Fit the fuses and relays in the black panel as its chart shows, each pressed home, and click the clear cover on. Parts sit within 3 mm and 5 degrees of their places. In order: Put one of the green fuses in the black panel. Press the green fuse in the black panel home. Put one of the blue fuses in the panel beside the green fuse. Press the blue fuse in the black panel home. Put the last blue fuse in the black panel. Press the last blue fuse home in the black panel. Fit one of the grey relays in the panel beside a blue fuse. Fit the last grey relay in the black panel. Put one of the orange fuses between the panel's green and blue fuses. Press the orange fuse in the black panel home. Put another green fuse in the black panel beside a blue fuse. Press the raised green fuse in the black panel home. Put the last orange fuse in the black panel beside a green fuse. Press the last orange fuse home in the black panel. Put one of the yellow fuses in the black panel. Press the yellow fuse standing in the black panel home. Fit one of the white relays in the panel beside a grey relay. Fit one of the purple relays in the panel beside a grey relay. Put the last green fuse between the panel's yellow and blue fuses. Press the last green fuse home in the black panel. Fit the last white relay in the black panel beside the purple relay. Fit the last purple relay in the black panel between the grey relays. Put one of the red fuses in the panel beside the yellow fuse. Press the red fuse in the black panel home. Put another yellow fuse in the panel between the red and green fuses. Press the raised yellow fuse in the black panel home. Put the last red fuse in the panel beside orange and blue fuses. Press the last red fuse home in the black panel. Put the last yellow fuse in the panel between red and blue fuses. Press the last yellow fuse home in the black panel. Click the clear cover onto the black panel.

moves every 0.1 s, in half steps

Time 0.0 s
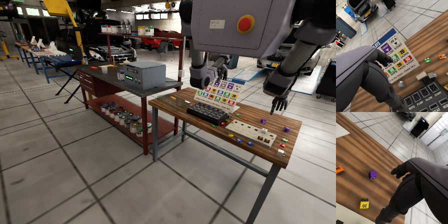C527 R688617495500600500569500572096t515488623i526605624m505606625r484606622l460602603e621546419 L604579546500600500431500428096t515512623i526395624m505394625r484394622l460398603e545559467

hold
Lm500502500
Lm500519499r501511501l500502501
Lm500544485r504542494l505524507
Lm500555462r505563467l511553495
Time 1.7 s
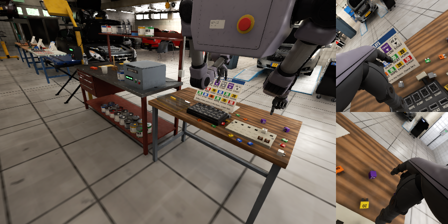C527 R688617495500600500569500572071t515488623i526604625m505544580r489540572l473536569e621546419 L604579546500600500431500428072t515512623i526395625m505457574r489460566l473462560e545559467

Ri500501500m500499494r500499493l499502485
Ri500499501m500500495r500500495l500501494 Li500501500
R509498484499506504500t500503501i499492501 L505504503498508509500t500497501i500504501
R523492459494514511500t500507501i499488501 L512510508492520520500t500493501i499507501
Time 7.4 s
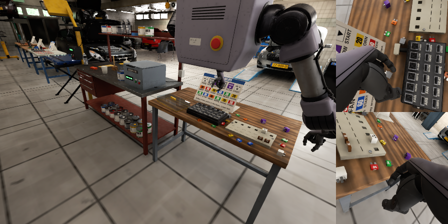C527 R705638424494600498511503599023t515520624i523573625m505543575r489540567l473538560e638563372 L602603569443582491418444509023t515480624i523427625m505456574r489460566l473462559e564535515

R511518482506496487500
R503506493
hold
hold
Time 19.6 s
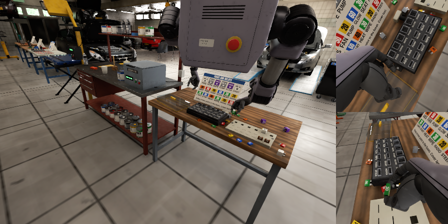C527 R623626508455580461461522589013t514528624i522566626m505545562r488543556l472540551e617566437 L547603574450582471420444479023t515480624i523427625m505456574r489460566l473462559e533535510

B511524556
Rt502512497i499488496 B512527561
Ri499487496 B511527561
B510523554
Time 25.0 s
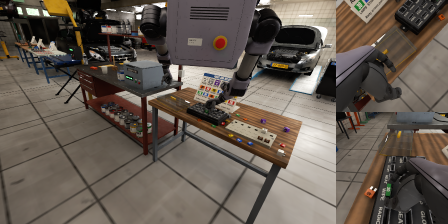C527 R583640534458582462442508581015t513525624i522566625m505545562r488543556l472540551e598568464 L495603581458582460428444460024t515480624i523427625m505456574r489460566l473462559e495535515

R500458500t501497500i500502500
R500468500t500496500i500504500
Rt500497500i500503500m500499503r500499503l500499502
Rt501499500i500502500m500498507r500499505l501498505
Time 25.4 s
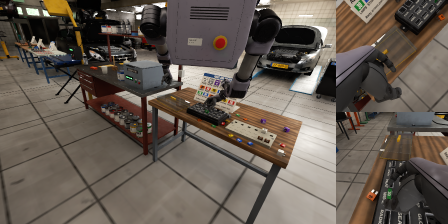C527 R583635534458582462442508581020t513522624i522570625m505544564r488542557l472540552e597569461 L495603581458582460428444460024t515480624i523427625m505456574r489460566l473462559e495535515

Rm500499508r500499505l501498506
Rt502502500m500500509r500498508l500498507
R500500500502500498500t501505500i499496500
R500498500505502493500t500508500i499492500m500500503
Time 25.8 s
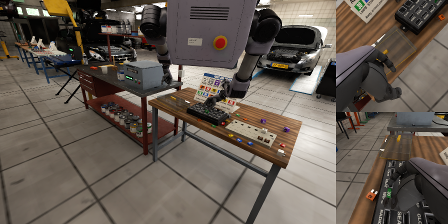C527 R583635534459583463443508582016t515525624i522568625m505543574r489540566l473537559e597569460 L495603581458582460428444460024t515480624i523427625m505456574r489460566l473462559e495535515

R498498500507504493500t500510500i499490500
R498500498507504493500t500510500i499491500
R500500500506504491500t501502500i500497499
R500500498508504488500t501510497i499488496m500500497r500500498l500500498
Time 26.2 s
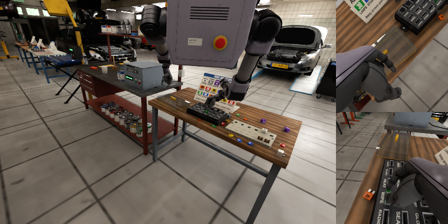C527 R583635534464588469446508584002t515534624i521558625m505543574r489540566l473537560e594571456 L495603581458582460428444460024t515480624i523427625m505456574r489460566l473462559e495535515

R500498498508504490500t500500501i500498500m500501500r500500499l500501500
R500498498506504491500t500501501m500500501r500500501
R498498500506504491500t500501500i500501500m500500501r500500501l500500501
R498500498506504491500t502515495i499487495m500500497r500500498l500500498
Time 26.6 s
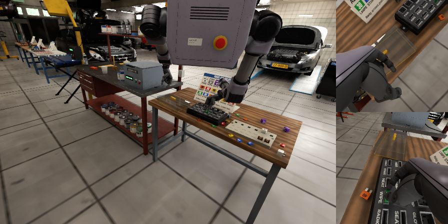C527 R583634534470592475449507586000t515538624i521554624m505544574r489540566l473538560e591573452 L495603581458582460428444460024t515480624i523427625m505456574r489460566l473462559e495535515

R500500498507504493500t500502499i500499500m500499500r500500499l500499500
R500500500507502493500t501506499i500496499m500500499r500500499l500500499
R500506500t500495502i501505502m500500502r500500502l500500501
R500512500
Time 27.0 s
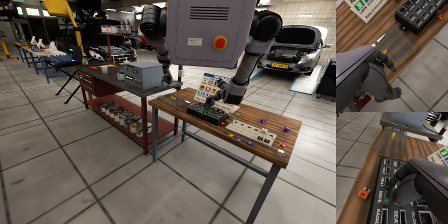C527 R583635534473594478450506587000t515539624i521554625m505543573r489540566l473538559e588574449 L495603581458582460428444460024t515480624i523427625m505456574r489460566l473462559e495535515

R502516500r500500501
R500518498
R499520494i500502501
R499522494t497499500i500504501
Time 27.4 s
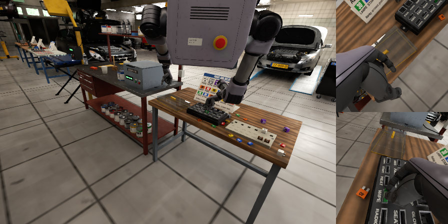C527 R583637535473594479450506587000t517537624i521554625m505543574r489540566l473538559e589574450 L495603581458582460428444460024t515480624i523427625m505456574r489460566l473462559e495535515

hold
Ri500504501
R497514493t495498501
Rt495497501
Rt495494501i501506502
R498508492t495490500i501510501
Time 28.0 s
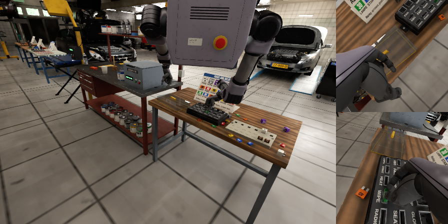C527 R583637535473594478450506587000t517537624i521557625m505544574r489540566l473538559e589574450 L495603581458582460428444460024t515480624i523427625m505456574r489460566l473462559e495535515

R498498492t494485500i501515501
R499482494t495480500i501513499
R503468493498504500500t499484500i501508499
R521472470485524495500t502495500
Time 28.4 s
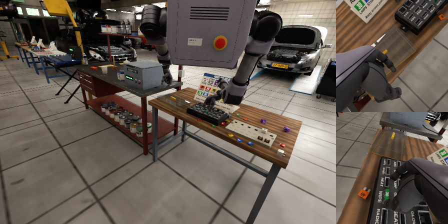C527 R583633534473594478452506587024t511518624i523572625m505544574r489540566l473538559e588574448 L495603581458582460428444460024t515480624i523427625m505456574r489460566l473462559e495535515

R541484439469544488500t503501500i500501500
R555496416464558482500t503503500
R562502409464566480500
R568506399467572476500
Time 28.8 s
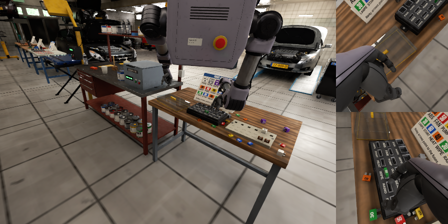C527 R594631517472590467492532594024t515519624i523573625m505544574r489540566l473538559e586577434 L495603581458582460428444460024t515480624i523427625m505456574r489460566l473462559e495535515

R570508397472572473500
R569508393478572472500
R571510391484570468500
R574512386492570467500
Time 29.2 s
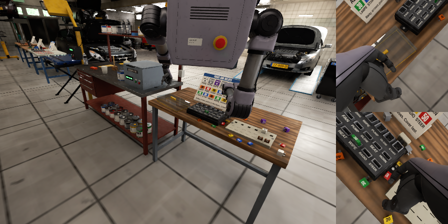C527 R609632494472591468548542577024t515519624i523573625m505544574r489540566l473538559e584577414 L495603581459582460428444460024t515480624i523427625m505456574r489460566l473462559e495535515

R573514382500566465500
R572514384507560464500
R570516385512554465500
R568520387518546468500
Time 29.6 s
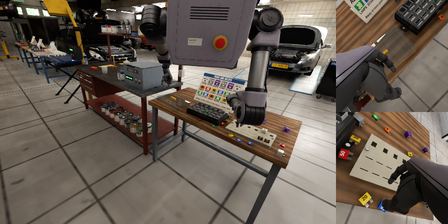C527 R625635470484597483586522546024t515519624i523573625m505544574r489540566l473538559e586571390 L495603581458582460428444460024t515480624i523427625m505456574r489460566l473462559e495535515

R564522390523542469500
R550522411520530476500
R532520443513518485500
R517514474509508492500
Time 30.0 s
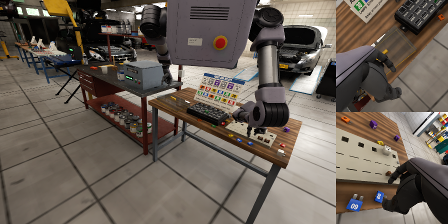C527 R637640451499600498597501526024t515520624i523573625m505544574r489540566l473538559e591561373 L495603581458582460428444460024t515480624i523427625m505456574r489460566l473462559e495535515

R506506491504502497500
hold
hold
R500522498
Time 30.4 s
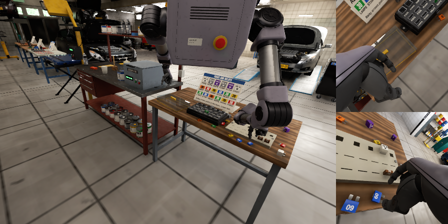C527 R638641450500600500597500525024t515520624i523573625m505544574r489540566l473538559e592561372 L495603581458582460428444460024t515480624i523427625m505456574r489460566l473462559e495535515

R501544496
R502550498
R500544500
R500532500
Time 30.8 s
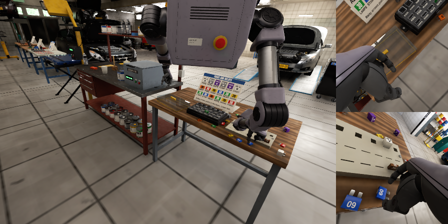C527 R638650450500600500597500525024t515520624i523573625m505544574r489540566l473538559e592563375 L495603581458582460428444460024t515480624i523427625m505456574r489460566l473462559e495535515

R500524500
R500518500
R500514500
R500508500
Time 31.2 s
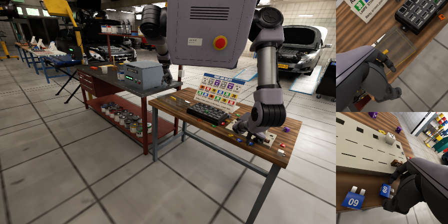C527 R638654450500600500597500525024t515519624i523573625m505544574r489540566l473538559e592564377 L495603581458582460428444460024t515480624i523427625m505456574r489460566l473462559e495535515

hold
Rt500503500i500498500
Rt500508499i499493499m500500498r500500498l500500498
Rt501512498i499489498m500500497r500500497
Rt502519496i499483495m500500497r500500497l500500497
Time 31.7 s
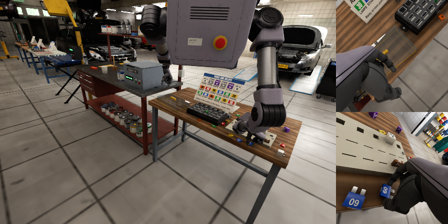C527 R638655450500600500597500525015t515524623i522565624m505544572r489540564l473538558e592564377 L495603581458582460428444460024t515480624i523427625m505456574r489460566l473462559e495535515

Rt502520496i499485496m500500497r500500497
R502498498t502518496i499487496m500500497r500500497l500500498
R502490498i499487496m500500497r500500497l500500498
R500478500t503517496i499484495m500500497r500500497l500500498
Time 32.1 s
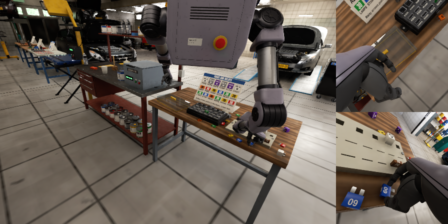C527 R638653450500600500597500525012t514527623i522564624m505544568r489540560l473538555e592564377 L495603581458582460428444460024t515480624i523427625m505456574r489460566l473462559e495535515

R501468506500496500500m500500497r500501497l500501498
R513460528498486500500i498483494m500500497l500501498
R527456554498474502500
R538464580500462502500m500501497r500501498l500501498
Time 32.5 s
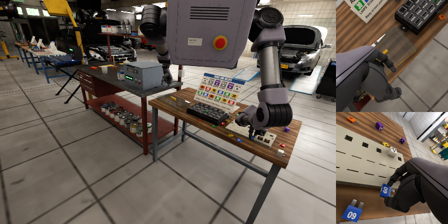C527 R642645458499600499592501539012t514527624i522564625m505544565r488541558l473539553e596563376 L495603581458582460428444460024t515480624i523427625m505456574r489460566l473462559e495535515

R541478588500456500500
R537494576502462498500t504516496i499484495r500501499
R524510552502474498500
R511526524
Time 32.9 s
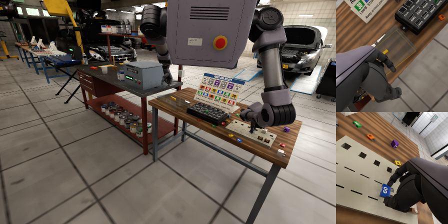C527 R649645472500600499580500560013t514527624i522564625m505545563r488542556l472539551e606567384 L495603581458582460428444460024t515480624i523427625m505456574r489460566l473462559e495535515

R503532506500496500500t503515496i499486495r500501500l500501499
R500528500t503513497i499487496
R500518500t503512497i499488496
Ri499489496
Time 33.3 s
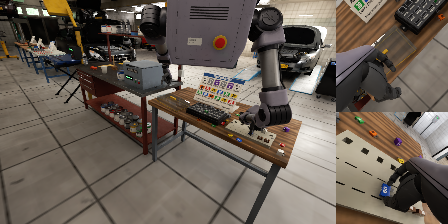C527 R649650473500600499579500561013t514526624i522564625m505545563r488543556l472540550e606568387 L495603581458582460428444460024t515480624i523427625m505456574r489460566l473462559e495535515

Rt503512497
R498502498i499488496
Rt503514496i499486495
Rt502512497i499488496
R500500500t501504499i500496499
R500500500497500496500t500499500i500501500
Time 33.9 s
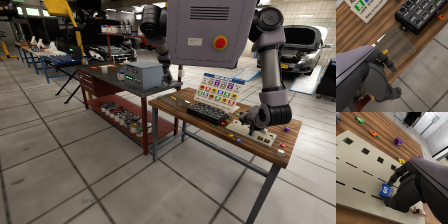C527 R649650472500600500580500561013t514526624i522565625m505545563r488543556l472540550e605568387 L495603581458582460428444460024t515480624i523427625m505456574r489460566l473462559e495535515

R494498503486500482500
R489498508471498467500t500499500i500501500
R485500515458496453500t500499500
R485502517451496444500t500497500i500503500
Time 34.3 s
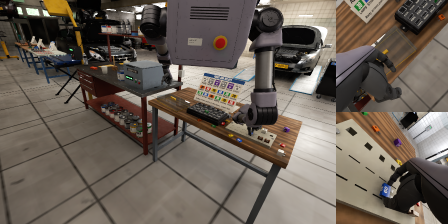C527 R648649473523595480578494562016t514524624i522567625m505545563r488543556l472540550e596573395 L495603581458582460428444460024t515480624i523427625m505456574r489460566l473462559e495535515

R483506516448498441500t501494500i501506500m500499503r500499503l500499503
R484506513448496441500i501506500m500499507r500499505l501498505
R486506513454496450500t501496501i500505501m500498507r500499505l501498506
R490506510464498460500m500500506r500499505l500499505
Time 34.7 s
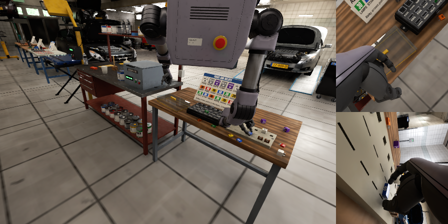C527 R646649475558564450572487568024t515519624i523573625m505543569r488542561l473538555e586577415 L495603581458582460428444460024t515480624i523427625m505456574r489460566l473462559e495535515

R495508507479498476500m500500505r500499504l500499504
R498512500r500499504
hold
Rt502501500
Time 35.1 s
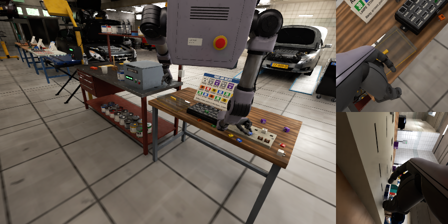C527 R645650476565552445570485570025t513518624i523574626m505543574r489541566l473537559e586578422 L495603581458582460428444460024t515480624i523427625m505456574r489460566l473462559e495535515

Rt503501500
hold
Rt503503500i500497500
Rt502506500i499494500
R502506498t502509500i499491500
Rt502508500i500493500
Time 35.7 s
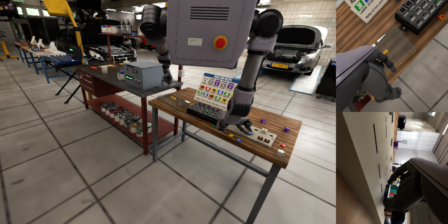C527 R646650476566553446570485570017t514525624i523571626m505543574r489541566l473537559e586578422 L495603581458582460428444460024t515480624i523427625m505456574r489460566l473462559e495535515

Rt501507499i499490498m500500499r500500499
R498508492498500502500t502513497i499483495m500500497r500500497l500500498
Rt502516495i498479493
R497506494m500500497r500500497l500500497
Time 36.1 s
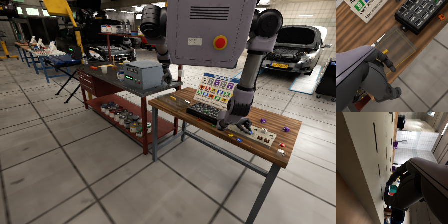C527 R646650476566552446570485570010t514530623i522568626m505543571r489541563l473537557e586578422 L495603581459582460428444460024t515480624i523427625m505456574r489460566l473462559e495535515

Rm500500497r500500497
R497500494m500500497l500500498
R497492494m500500497r500500497l500500498
R500478498t503512497i499485496m500500497l500500498
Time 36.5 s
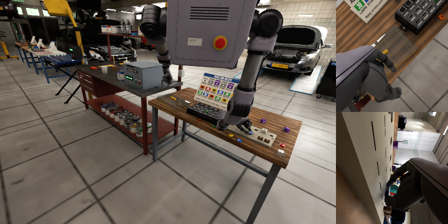C527 R645648475565553445570486570011t514529624i522566625m505543567r489541560l473537555e586578421 L495603581458582460428444460024t515480624i523427625m505456574r489460566l473462559e495535515

R497468507497502505500t503507498i499491498m500500497r500501497l500501498
R477464537486510523500t503507499i499492499m500500497l500501498
R452464570474516544500t502509498i499490497m500501498r500501498l500501498
R437466596469514561500t502511497i499488496m500501498r500501498
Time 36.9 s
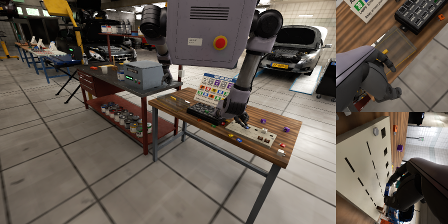C527 R638641485548558434576511565012t514528624i522566626m505544564r488542557l473538552e582577426 L495603581458582460428444460024t515480624i523427625m505456574r489460566l473462559e495535515

R430470601469506573500t502513497i499487496m500501499r500501499l500501499
R429474599475496580500t503515496i499486496m500501499
R431478597483488581500t503517495i499484495l500501499
R431478595491480581500l500501499
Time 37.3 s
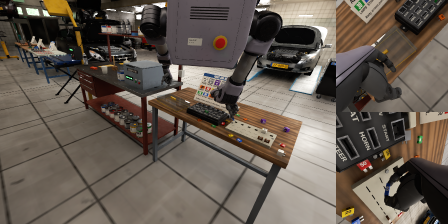C527 R622636505516564425550560562012t514529624i522566625m505545563r488543556l472540551e582574449 L495603581458582460428444460024t515480624i523427625m505456574r489460566l473462559e495535515

R433480588499476580500
R437484583507470578500
R440486581514466575500
R440486579524464573500
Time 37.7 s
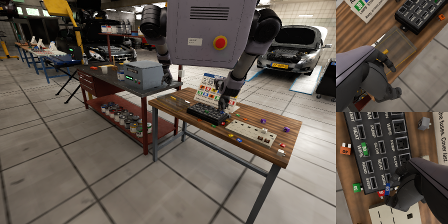C527 R607633524495571430495570572012t514529624i522566625m505545563r488543556l472540551e589568464 L495603581458582460428444460024t515480624i523427625m505456574r489460566l473462559e495535515

R441488576532462569500
R443492574537462566500
R448494567540466560500
R460500555537472546500
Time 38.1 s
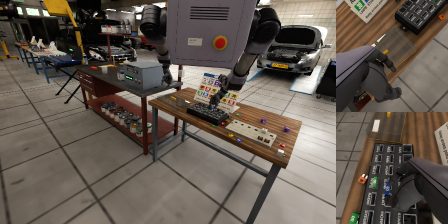C527 R594632539478582447448536577012t514529624i522566625m505545563r488543556l472540551e596562473 L495603581458582460428444460024t515480624i523427625m505456574r489460566l473462559e495535515

R471506538529482533500
R483504519516492519500
hold
R500502500t504513496i499486496
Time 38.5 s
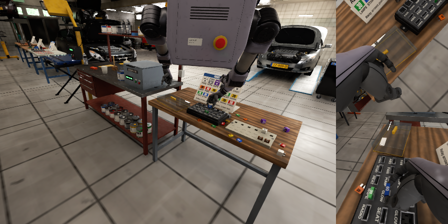C527 R591633543471584454440522577012t514529624i522566625m505545563r488543556l472540551e599558477 L495603581458582460428444460024t515480624i523427625m505456574r489460566l473462559e495535515

Rt503508498i499492498
R500502500502502500500
R502510498507506503500t503513497i499487496
R501518494509510504500
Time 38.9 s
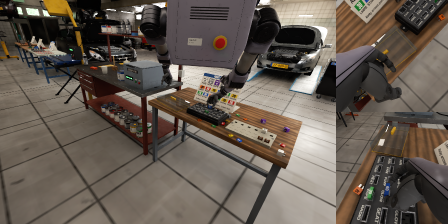C527 R591634543469585457442518579012t515528624i522566626m505545563r488543556l472540551e600560476 L495603581458582460428444460024t515480624i523427625m505456574r489460566l473462559e495535515

R501520496507508503500t503514496i499486496
R500518498
R498512500
hold
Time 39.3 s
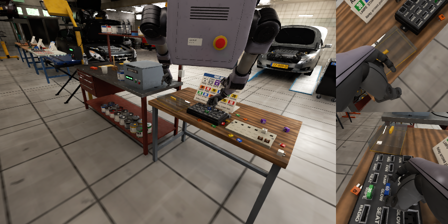C527 R591638543467585460444517581012t515529624i522567626m505545563r488543556l472540551e600561474 L495603581458582460428444460024t515480624i523427625m505456574r489460566l473462559e495535515

R500502500
R502502502
R500502502
R500502500
